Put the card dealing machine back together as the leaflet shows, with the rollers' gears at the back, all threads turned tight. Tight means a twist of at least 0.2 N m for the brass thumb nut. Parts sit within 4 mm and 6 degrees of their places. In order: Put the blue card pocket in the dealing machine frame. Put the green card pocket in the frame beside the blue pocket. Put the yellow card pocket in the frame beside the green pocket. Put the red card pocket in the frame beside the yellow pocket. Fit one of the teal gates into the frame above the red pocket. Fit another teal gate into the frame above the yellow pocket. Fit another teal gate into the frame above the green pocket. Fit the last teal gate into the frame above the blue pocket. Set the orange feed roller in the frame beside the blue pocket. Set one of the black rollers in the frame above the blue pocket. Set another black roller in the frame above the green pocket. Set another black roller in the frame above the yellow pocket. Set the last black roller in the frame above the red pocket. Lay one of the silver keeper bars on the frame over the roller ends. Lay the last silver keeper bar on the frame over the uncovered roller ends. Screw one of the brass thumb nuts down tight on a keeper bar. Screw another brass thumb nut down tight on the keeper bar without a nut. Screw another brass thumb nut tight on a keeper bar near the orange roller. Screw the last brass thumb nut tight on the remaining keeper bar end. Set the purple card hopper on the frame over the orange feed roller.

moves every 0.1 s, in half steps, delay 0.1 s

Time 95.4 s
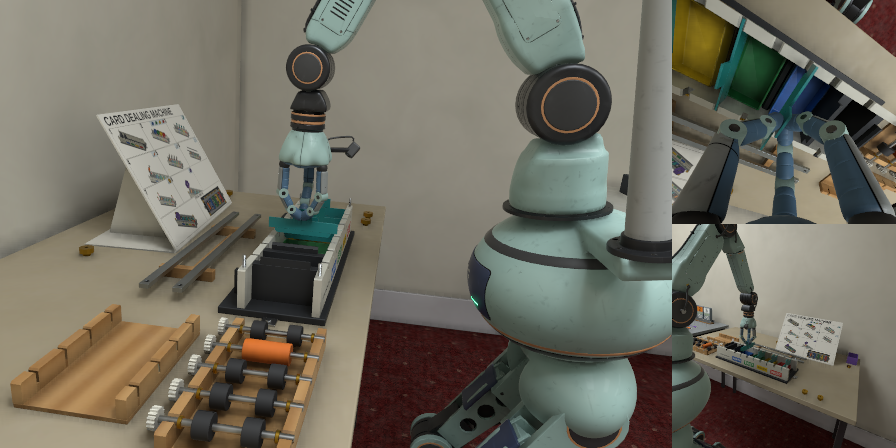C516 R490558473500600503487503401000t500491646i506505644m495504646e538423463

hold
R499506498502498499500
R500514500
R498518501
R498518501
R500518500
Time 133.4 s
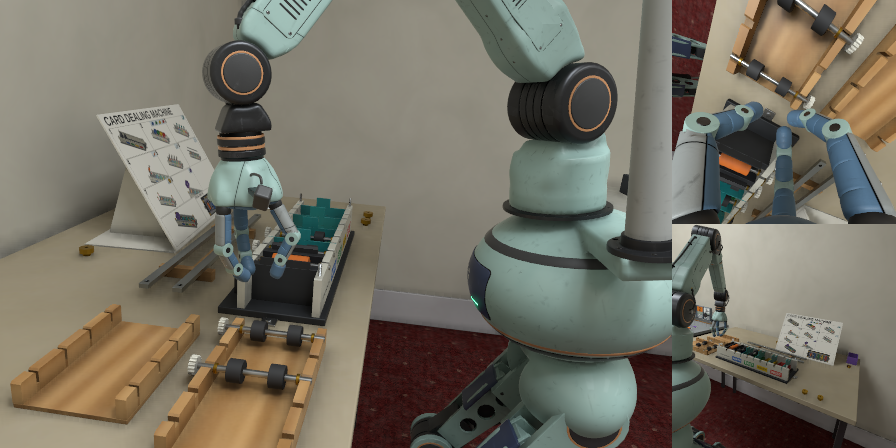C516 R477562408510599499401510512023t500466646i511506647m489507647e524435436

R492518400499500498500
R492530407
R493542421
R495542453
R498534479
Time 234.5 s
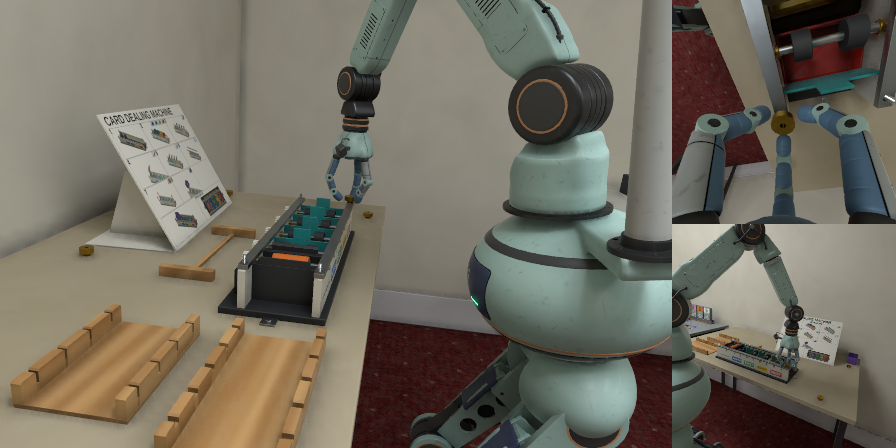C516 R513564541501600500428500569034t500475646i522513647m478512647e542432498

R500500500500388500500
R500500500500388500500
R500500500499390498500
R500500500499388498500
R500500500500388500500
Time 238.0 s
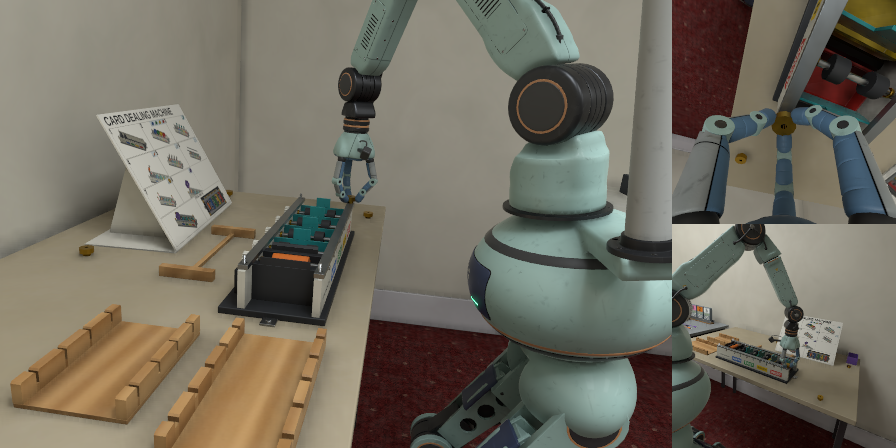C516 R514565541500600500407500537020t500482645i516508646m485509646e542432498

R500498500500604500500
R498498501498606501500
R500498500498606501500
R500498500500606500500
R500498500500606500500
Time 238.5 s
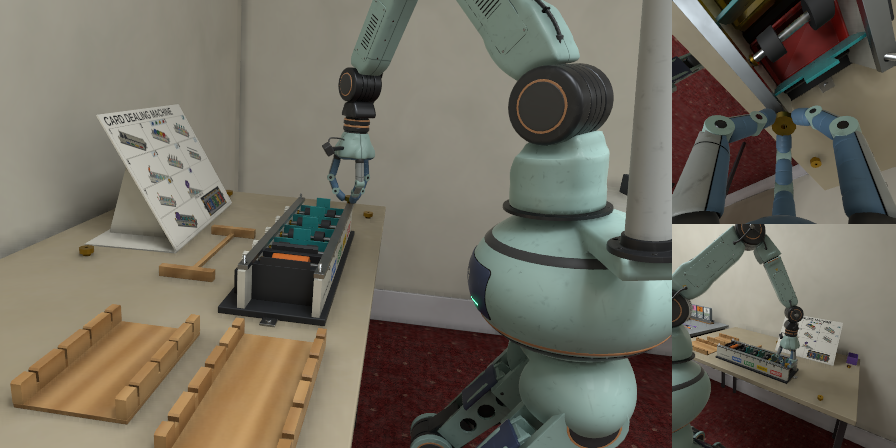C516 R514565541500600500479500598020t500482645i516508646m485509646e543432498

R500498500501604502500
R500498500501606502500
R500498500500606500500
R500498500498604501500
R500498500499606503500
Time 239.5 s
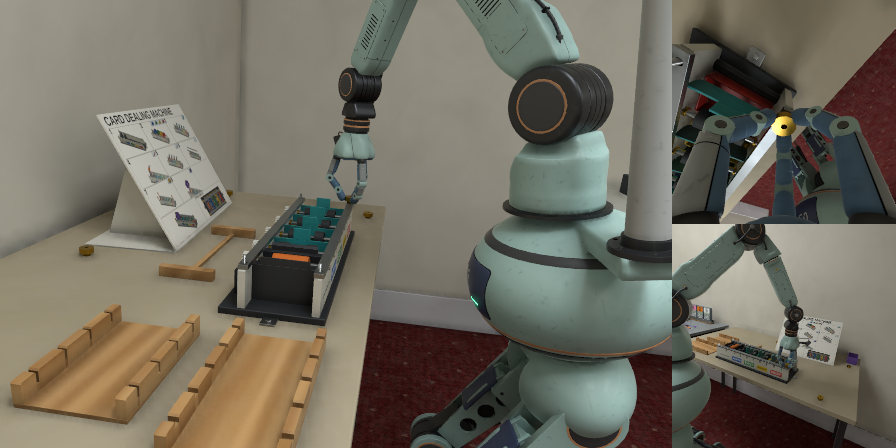C516 R514565541500600500598500482020t500482645i516509646m484509646e543432498

R500498500500586500500
R500498500500562500500
R500498500500532500500
hold
hold
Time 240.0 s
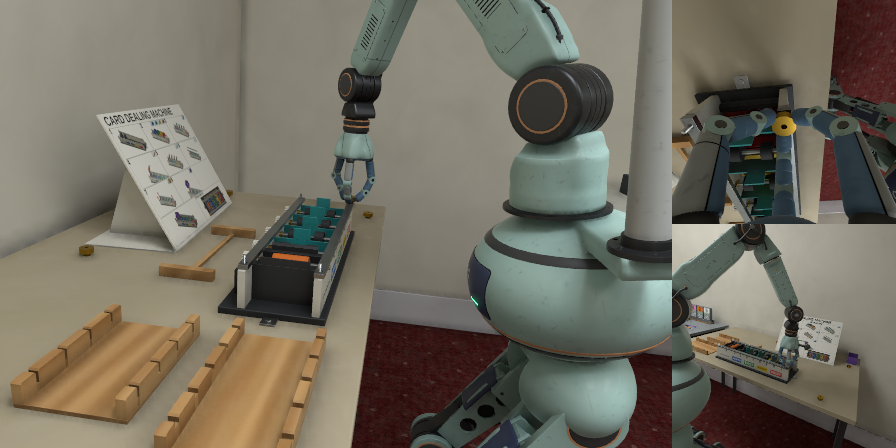C516 R514565541500600500573500431020t500482645i516509646m484509646e542432498

hold
hold
R500496500
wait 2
Rt500509496i486495493m514491492
R500496500501496502500t500503499i495498498m505497498
R500496500500476500500t500499500i501501500m499500500
R500496500500454500500t500497500i503501500m497501500
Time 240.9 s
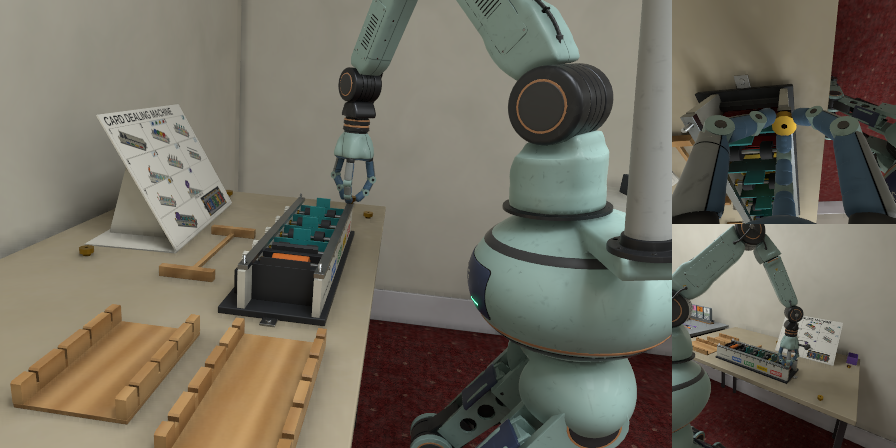C516 R514565541500600500575500434022t500481646i516509646m484509646e543432498

R500498500500424500500t500496500i504502500m497502500
R500500500500400500500
R500500500502392499500t500499500
R500500500502390499500t500499500i502501500m498502500
R500500500499388498500t500498500m498502500
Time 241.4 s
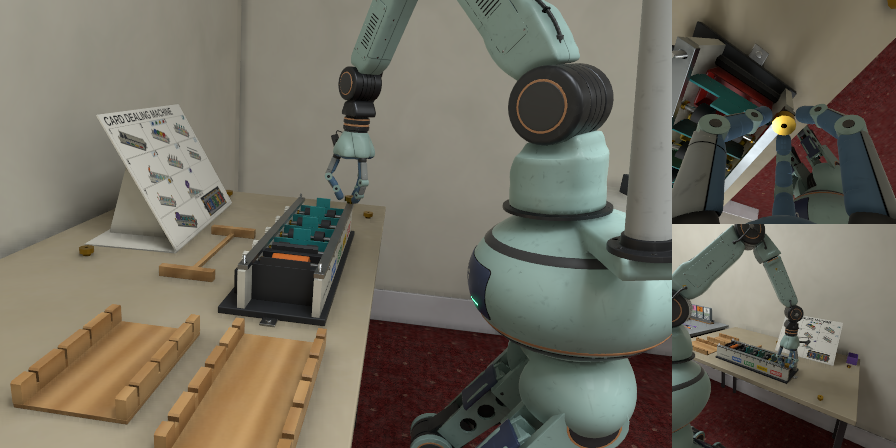C516 R513564541500600501600500509030t500477646i520512646m480511647e543431498

R500502500499386498500
R500502500500388500500
R500500500500388500500t500499501
R502498499500388500500i501501501
R500500500500390500500
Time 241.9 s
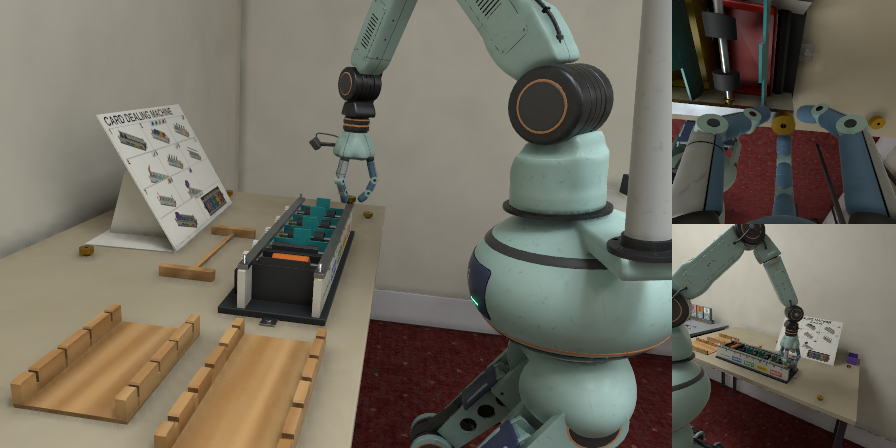C516 R513564541500600500542500591034t500475646i521512646m478513647e543432498

R500500500502388499500i501501500
R500500500502386499500
R500500500500388500500
R500500500499388498500
R500500500501388497500
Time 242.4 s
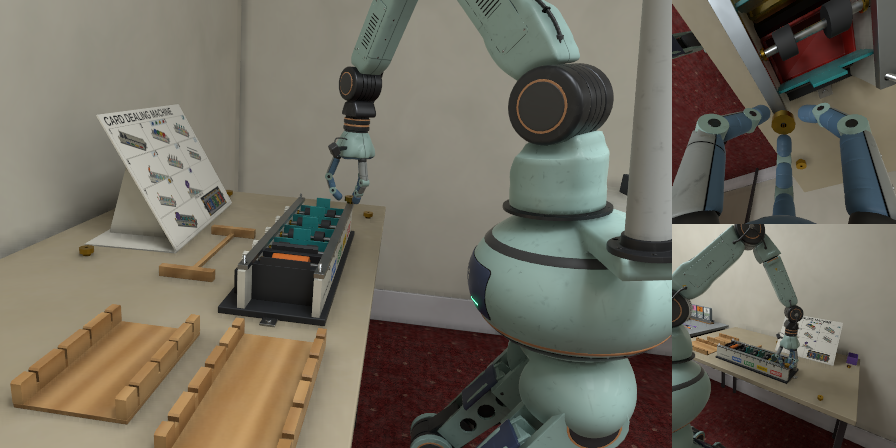C516 R514564541500600500443500582035t500474647i522513646m478513647e543431498

R500500500500390500500
R500500500500388500500
R500500500500388500500
R500500500502388499500
R500500500502390499500
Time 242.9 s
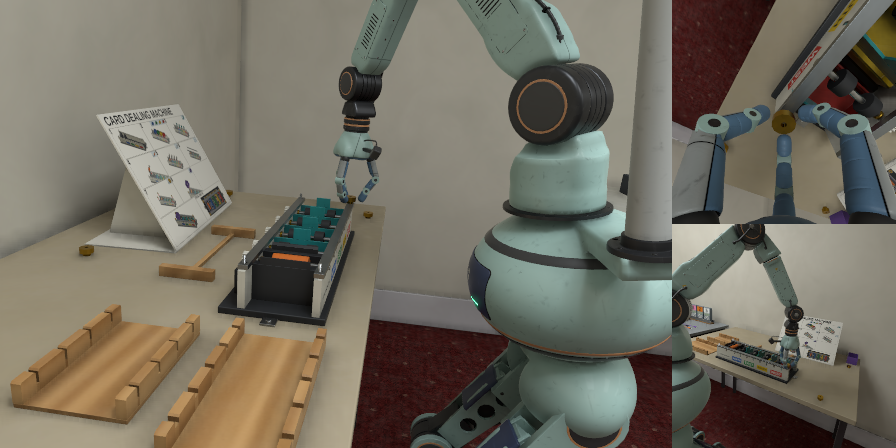C516 R513564541500600500400500492035t500474647i522513646m478513647e543432498

R499500498502388499500
R500500500500390500500
R500500500499390498500
R500500500501388497500
R500500500502388499500
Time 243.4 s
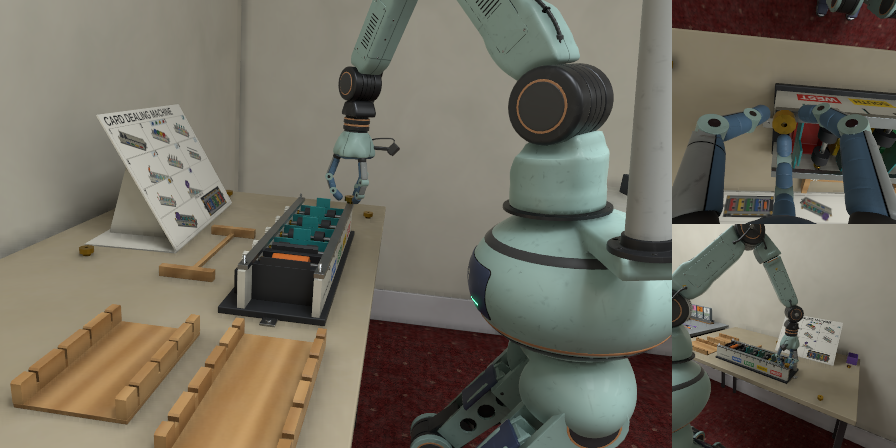C516 R513564541500600500456500410035t500474647i522513646m478513647e543432498

R500500500500392500500
R500500500500418500500
R500502500500450500500
R500502500500476500500
hold
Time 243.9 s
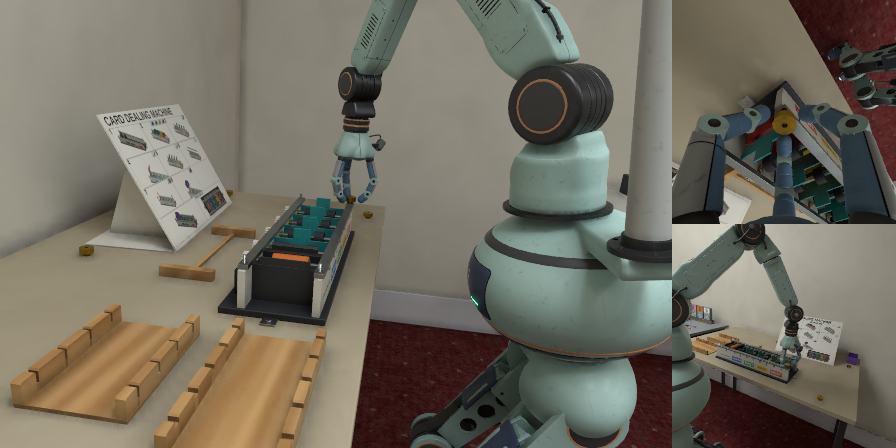C516 R513564541500600500528500404035t500474647i522513646m478513647e543432498

hold
R500500500500500500500
hold
Rt500506500i496498500m505497500
R500500500500502500500
R500500500500504500500t500506500i496498500
R500500500500506500500t500504500i496497500m504498500
R500500500500512500500i496497500
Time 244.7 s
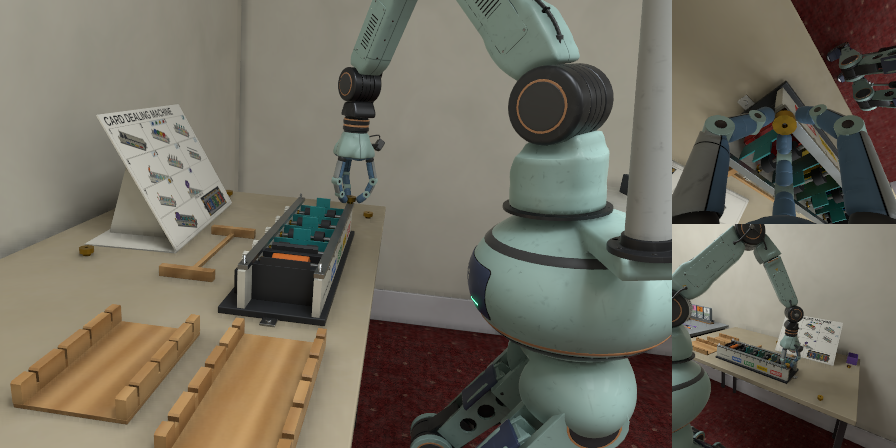C516 R513564541500600500527500404026t500480647i519511646m482510647e543432498

R500500500500520500500t500505498i495497498m506496497
R502500499500536500500t500508496i491495495m510493494
R502500499500558500500t500507496i492496495m508494495
R500500500500580500500t500506497i495498497m506496497
R500500500500596500500
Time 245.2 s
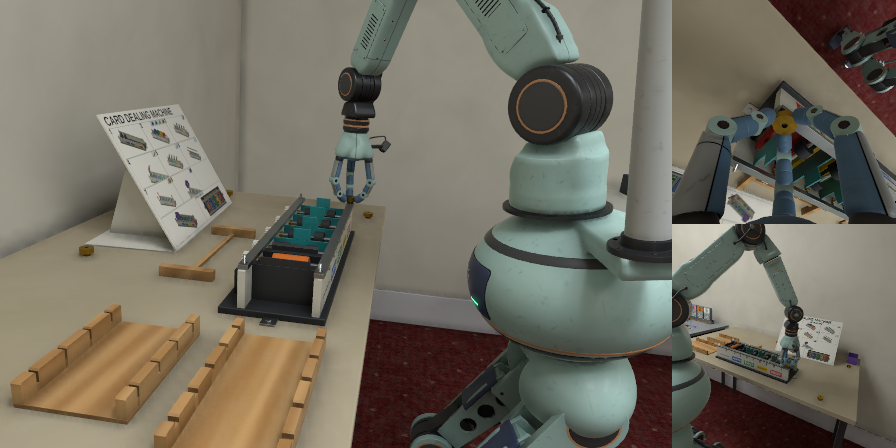C516 R513565541500600500499500400021t500482647i517509646m484509646e542432498

R502498499499604503500t500508497i492496497m509495496
R502498499499606503500t500510496i489494495m511493494
R500500500500604500500t500512495i487493494m513492493
R499500498500604500500t500511495i488494494
R499498498498606501500t500510495m512493493
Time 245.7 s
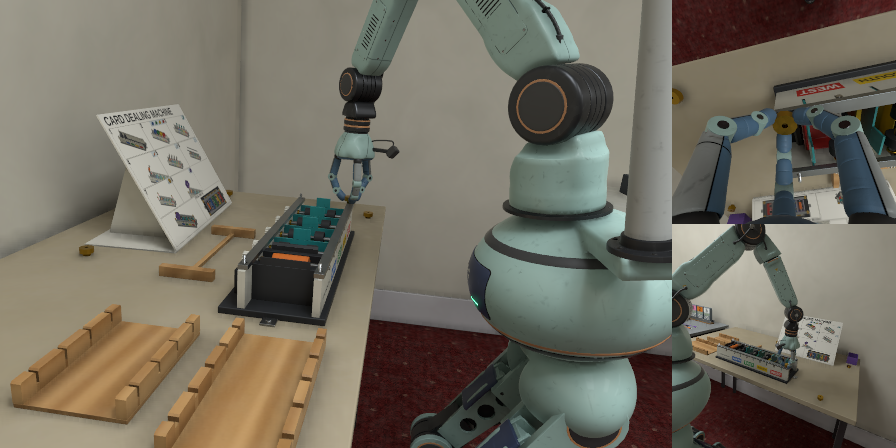C516 R514565541500600501418500442021t500482646i517509646m485509646e543432498

R499498498498608501500i489495494m511494494
R499498498498606501500
R499498498500606500500
R499498498500606500500
R497498499499606503500t500511495i488494494m512492493
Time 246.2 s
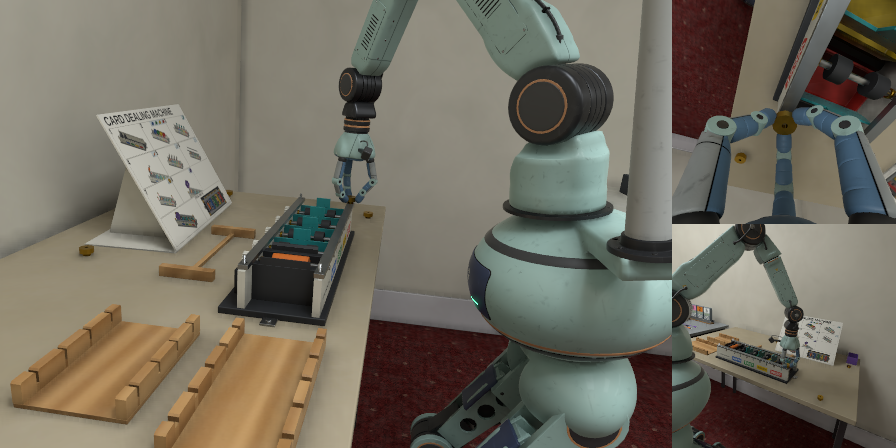C516 R514565541500600500404500527021t500482646i517509645m485509646e542432498

R497498499499608503500
R497498499500606500500
R497498499500606500500
R498498501501606502500
R497498502501606502500
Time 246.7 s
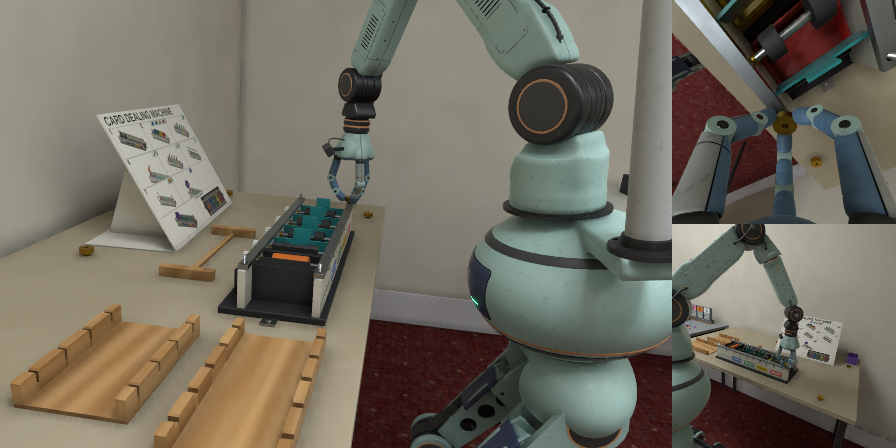C516 R514565541501600500469500595021t500482646i517509645m485509646e542432498

R498498501499606503500t500508497i490501497m506490496
R498498501499606503500t500508496i488504496m506486494
R501498502500608500500t500509496i486505496m506484494
R500498500500592500500t500510495i485504495m506481493
R499500498500564500500t500513494i489499495m505480493
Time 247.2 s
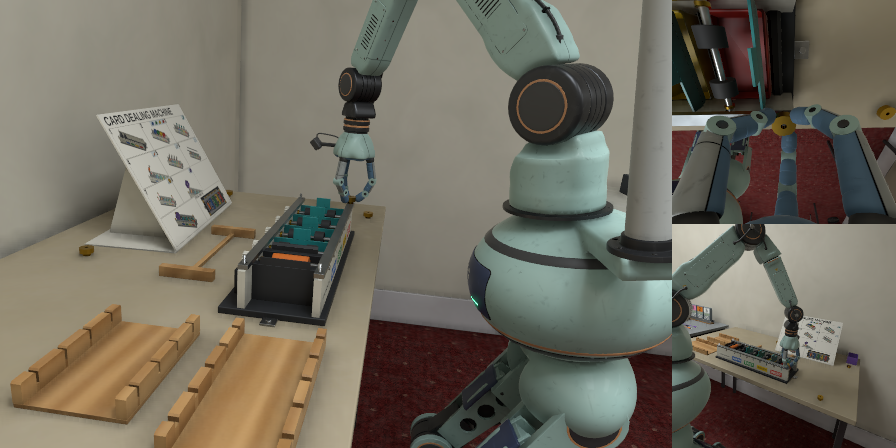C516 R514565541500600500569500572021t500481647i515508645m488514646e542432498

R502500496500544500500m505478493
R499500498500488500500i491499496
Ri492499497
Ri495496498
hold
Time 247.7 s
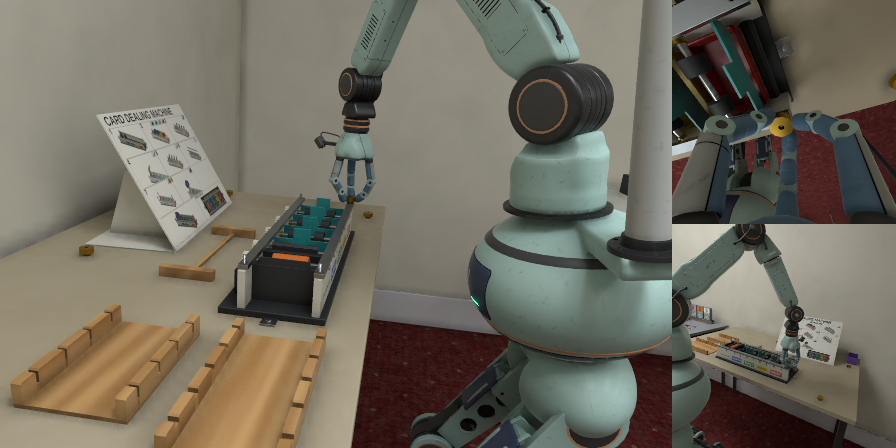C516 R513565542500600501582500557020t500481646i511511644m488514646e543432498

hold
R500500500
Ri497495498
R499500498
hold
R500500500
Ri498495498m505480493
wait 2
R498500497500496500500t500512495i499496499m505484494
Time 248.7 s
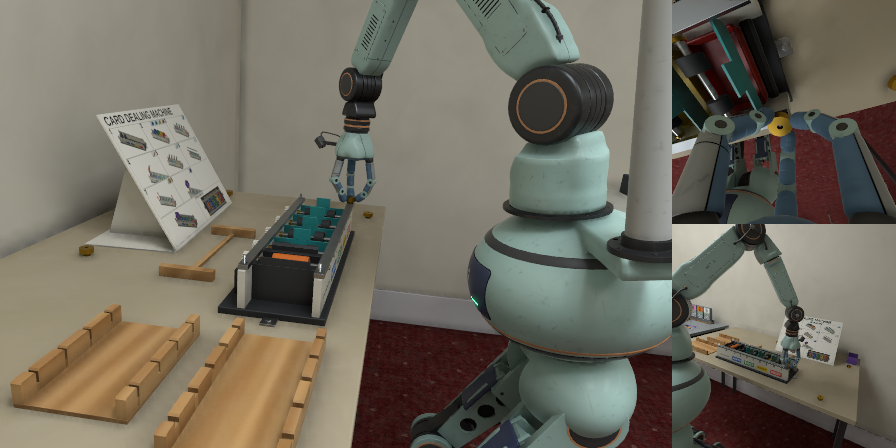C516 R514565542500600500582500557019t500480647i512509644m488513646e543432498

R498500497500490500500t500505498i499498499m503495498
R498500497500486500500t500499500i501500500m499500500
R498500497500486500500t500497500i502501500m497501500
Rt500495500i504502500m496501500
R501500497500496500500t500491500i510504501m489502500
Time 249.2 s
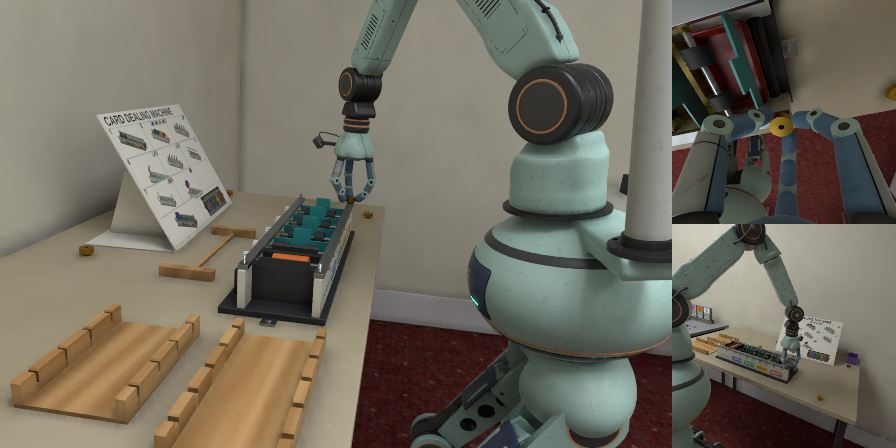C516 R513565542499600500576500565025t500478647i514511645m486516646e543432498

R500500500500496500500t500494500i510504501m488502500
R500500500i508502501m491500500
R500500500500498500500i504501501m496498501
R500500500500496500500
hold
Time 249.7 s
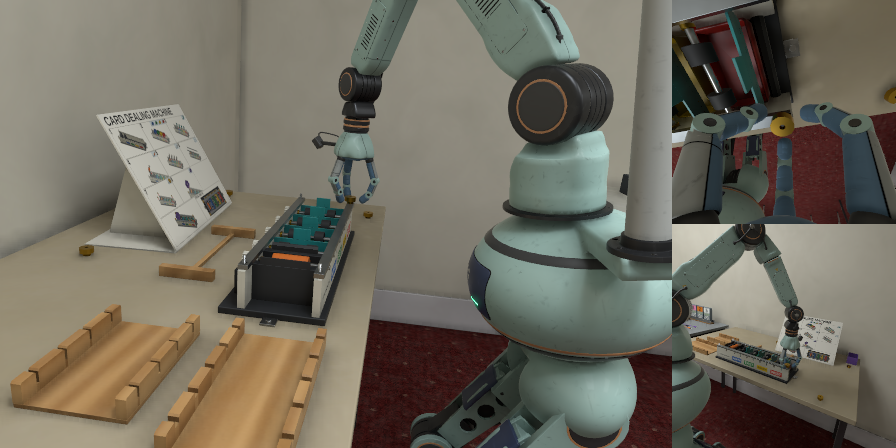C516 R513565542499600500575500567042t500471647i524514646m474516647e543432498

R500500500500494500500
R500500500500476500500
R500500500502456499500
R500500500502446499500
R500500500500446500500
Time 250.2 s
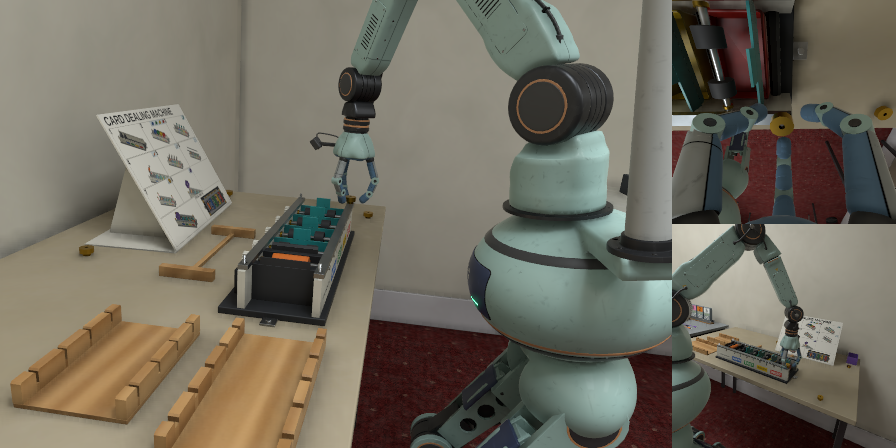C516 R513565542500600501557499582042t500471647i525515646m474515647e543432498

R501500497499452498500
R501502494499460498500
R499500496500478500500
hold
R500500500
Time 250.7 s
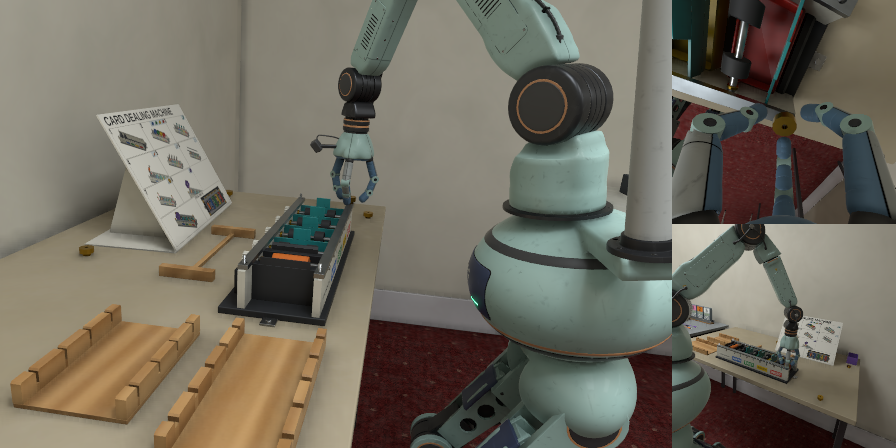C516 R513565541500600501526500597042t500471647i525515646m474515647e542432498

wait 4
R500502500
hold
hold
hold
Rt500512500i490494500m511494500
R501498502
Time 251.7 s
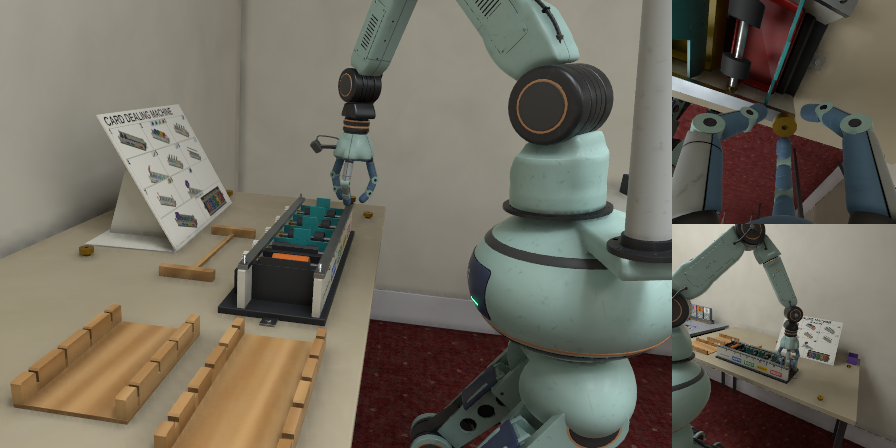C516 R513565541500600500526500596042t500471647i525515646m474515647e542432498

Rt500506500i495497500m506497499
Rt500508497i491494496m511494495
Rt500513494i484491492m516490491
Rt500515493i481489490m519489490
Ri482490490m518489490
Rt500514493
R500500500500508500500
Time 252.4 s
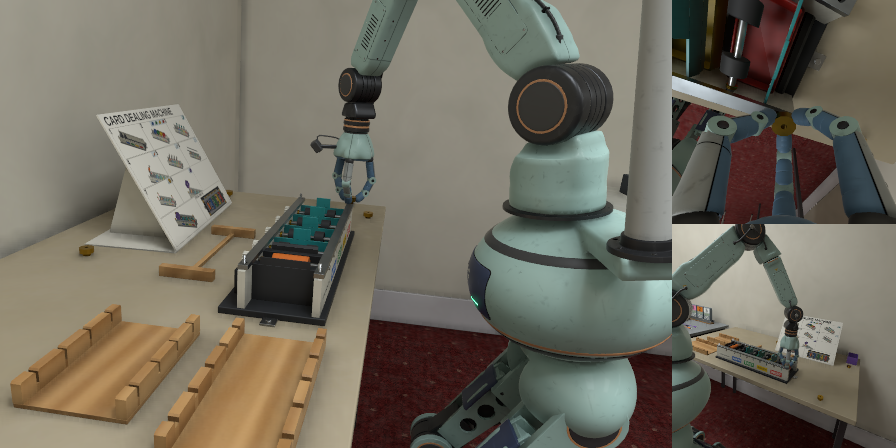C516 R514565541500600500526500596020t500482646i516509646m484509646e542432498

R500500500500518500500i483490490m517490490
R500498500500530500500
R500498500500538500500
R500500500500542500500i481491489m516487490
R498498501500544500500t500515492i479491488m515485489
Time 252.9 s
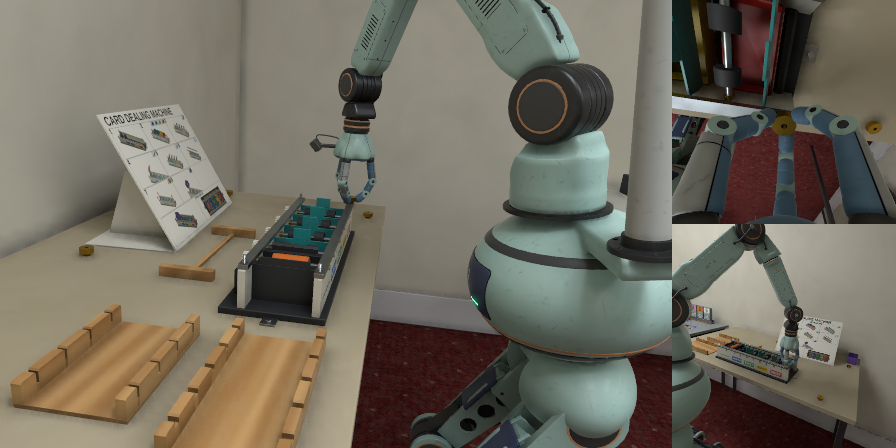C516 R514565541500600500549500587020t500482646i517507646m487512646e542432498

R498498501500544500500i479493489m514484490
R498500501500542500500i478495489m513482490
R498498501500532500500m512480489
R498498501500522500500t500516492i476496488m512479489
R500500500500500500500
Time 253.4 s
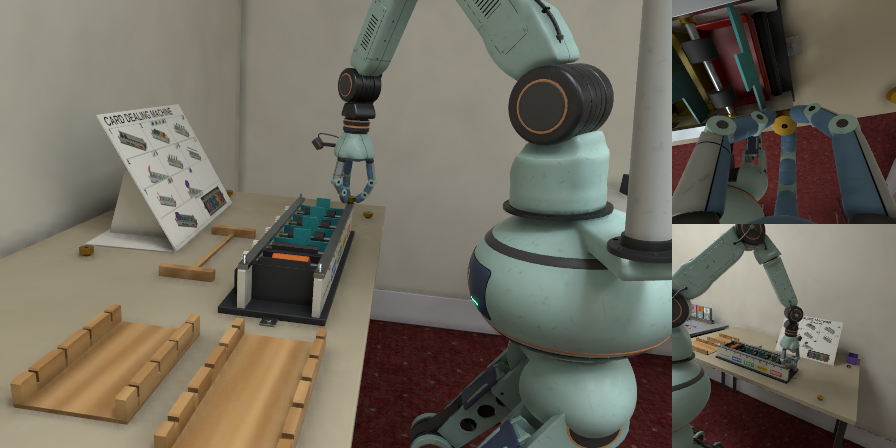C516 R514565541500600500575500566020t500482646i518506646m488513646e542432498

Rm511477489
Ri475497488
hold
Rt501516492m511476489
Rt501515492i477494488m511478489
R500500500500498500500t500508497i489497496m507491496
R500500500500494500500t500499500i501500500m500501500
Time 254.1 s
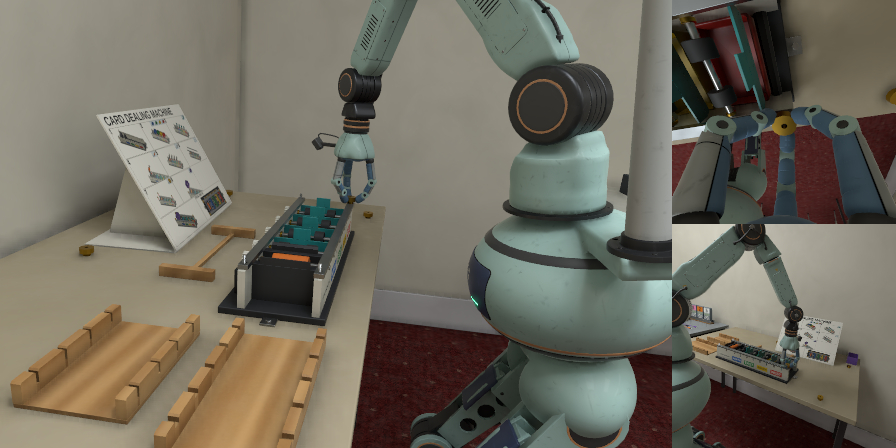C516 R514565541500600500573500568020t500482646i516508646m487512646e542432498

R500500500500490500500t500498500i502501500m498501500
R500500500500488500500t500496500i503502500m496502500
R500500500500490500500t500491500i507505500m490503500
R500500500500494500500t500491500i507506500m489502500
R500488500500488500500t500494500i505505500m492500500
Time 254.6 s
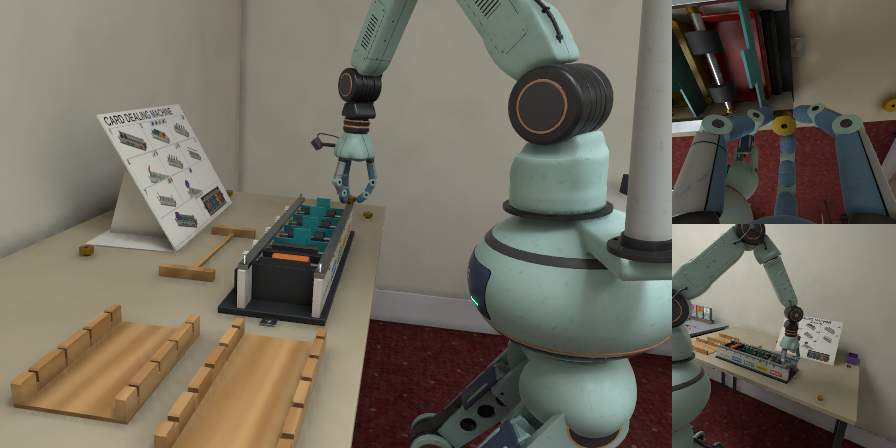C516 R514565541500600500567500574030t500477646i521510646m483515646e542432498

R500470500500474500500t500498500
R500470500500450500500
R500484500500422500500
R500498500500404500500
R500500500500398500500
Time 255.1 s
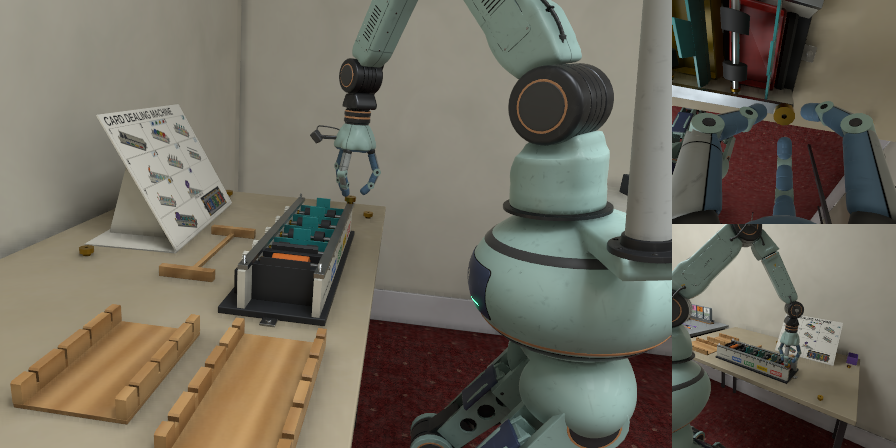C516 R514560541500600500535500594042t500471646i525514646m475515646e544429496

R500500500499398498500
R500500500499398498500
R500500500500398500500
R500500500500400500500
R500500500502398499500
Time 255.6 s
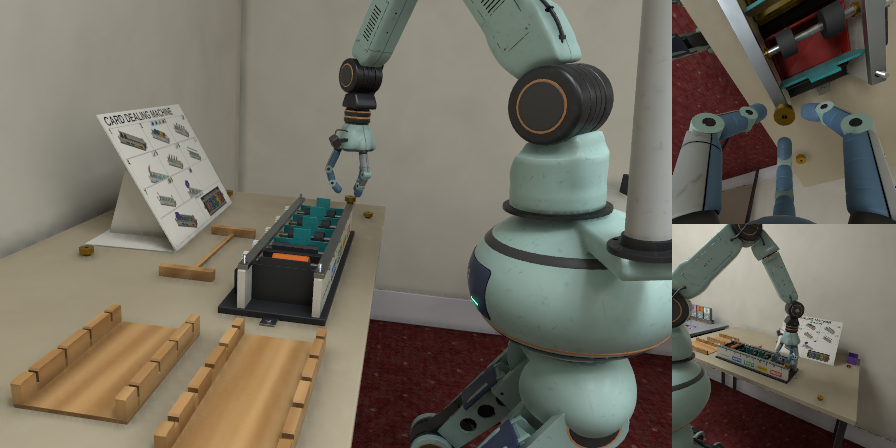C516 R514560541500600500444500583042t500471646i526514646m475515646e544429496

R500500500502398499500
R500500500500398500500
R500500500500398500500
R500500500500398500500
R500500500500400500500
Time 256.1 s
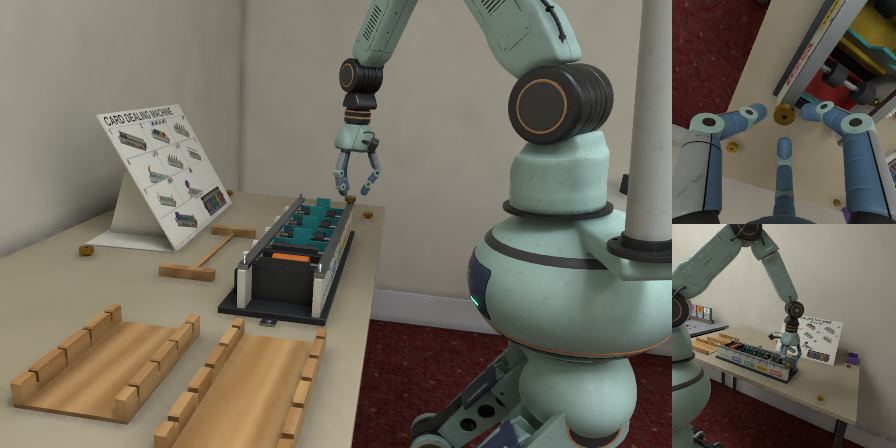C516 R514560541500600500400500502042t500471646i526514646m475515646e544429496

R500500500500410500500
R500500500502432499500
R500500500502458499500
R499500498500482500500
hold
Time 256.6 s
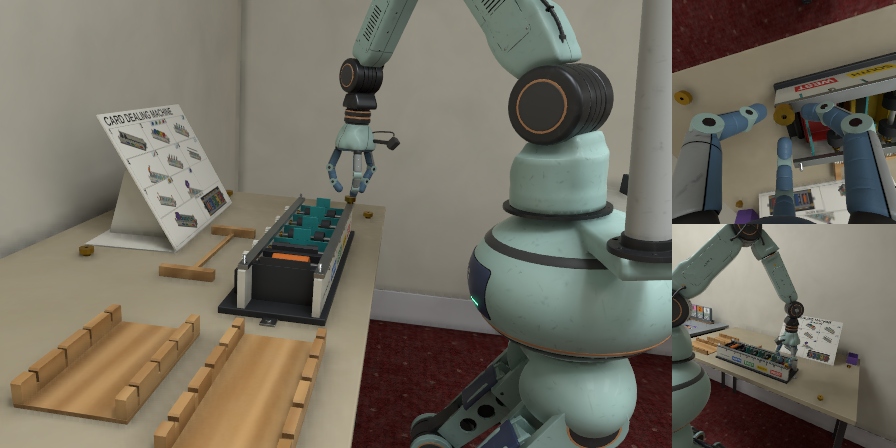C516 R514560541500600500423500437042t500471646i526514646m475515646e544429495

R500500500500500500500
Rt500498500i501501500m498500500
R501490504500498500500
R504472509500496500500
R509474528500488500500
R517492551499476498500
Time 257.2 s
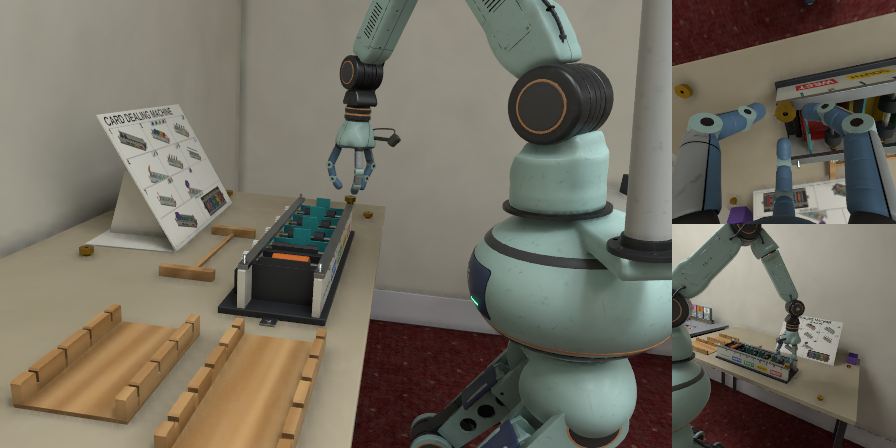C516 R514558542500600500425500434045t500469647i526515646m474515646e546428495

R522516569499468498500
R525534577500466500500
R526544579500464500500
R527546581502464499500
R525546582503464501500
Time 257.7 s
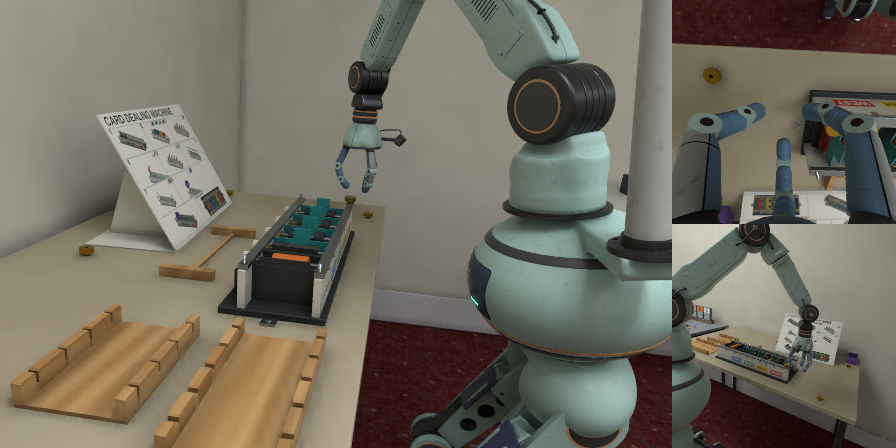C516 R520562560500600499446499416046t500469647i526515646m473515646e546436507

R524546580503462501500
R526546579502464499500
R525546577502466499500
R520538563501470502500
R514526543501478502500
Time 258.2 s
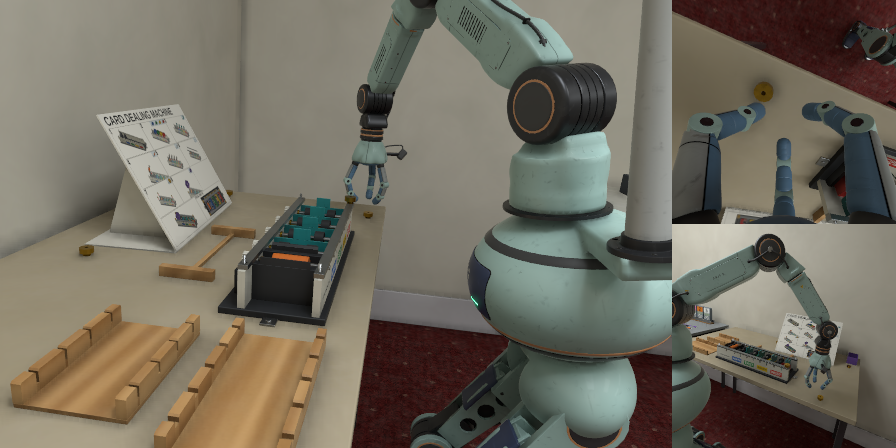C516 R526574581501600499477499403046t500469647i526515646m473515646e548451523

R509514525502488499500
R504506509502496499500
hold
hold
R499506498
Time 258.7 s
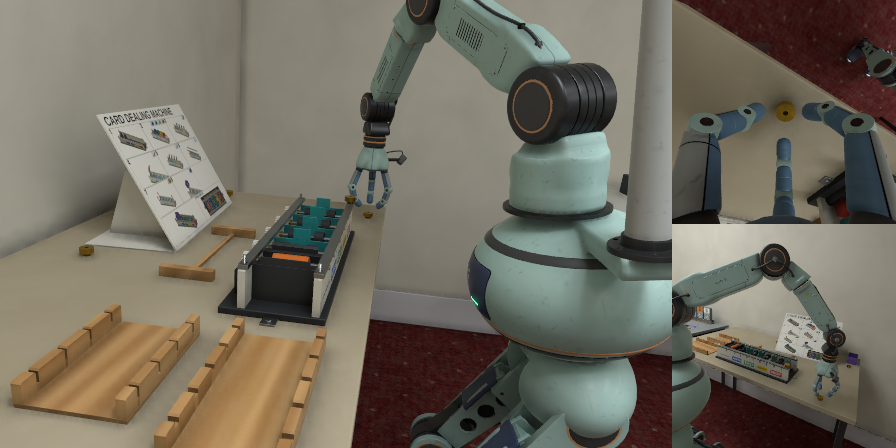C516 R528578588501600500488500401046t500469647i526515646m473515646e549456527

R498512497
R498520497
R499526498
R500528500
R500524500
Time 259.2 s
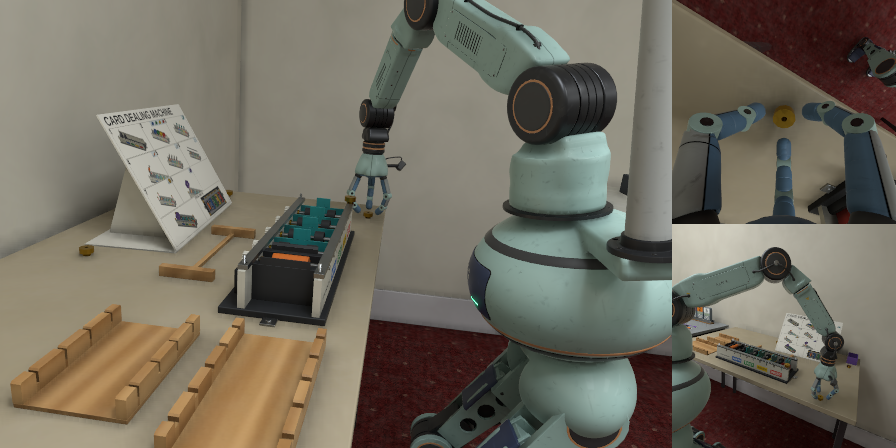C516 R528583587501600500488500401046t500469647i526515646m473515646e548459528

hold
R500504500
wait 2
Rt500506500i495497500m505498500
Rt500512500i490494500m510495500
Rt500512500i490494500m510494500
